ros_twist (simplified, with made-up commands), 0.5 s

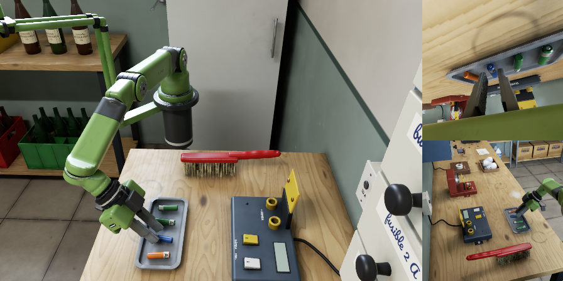R 450 -403 19, 52 38 -77, -59 81 0, 22. Camera 896 -649 654, -59 55 -59, 68 73 0

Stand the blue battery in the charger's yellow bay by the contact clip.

twist: {linear: {x: 0.000, y: 0.001, z: -0.018}, angular: {x: 0.00, y: 0.00, z: 0.00}}
gripper: {position: 0.022}
